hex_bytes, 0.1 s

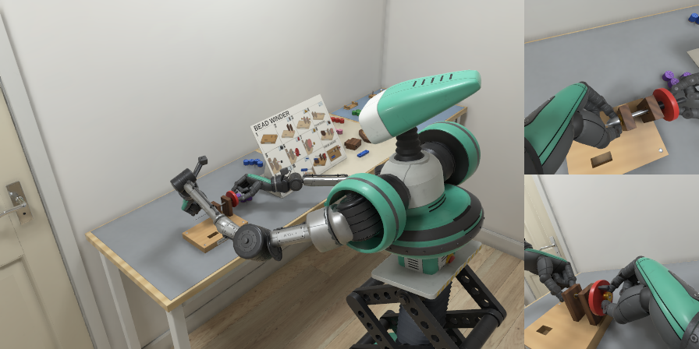R -152 894 1420, -77 41 -49, -63 -41 66, 5, tips 15 32 124, 16 61 124, 7 44 73, -10 41 65, -21 39 58. L -239 895 1338, 56 81 14, 65 -34 -68, 3, tips 16 -34 124, 16 -58 126, 7 -45 63, -10 -43 55, -22 -42 51. Base. Camera 1773, -3 50 87, 100 6 0

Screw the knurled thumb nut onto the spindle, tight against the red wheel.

7F980780693F7F3A6AFFF8008008008008008008008027EF8018027EA80480A7F2800800800800800800FFF800800800800800800800800800800800800800800800800800800
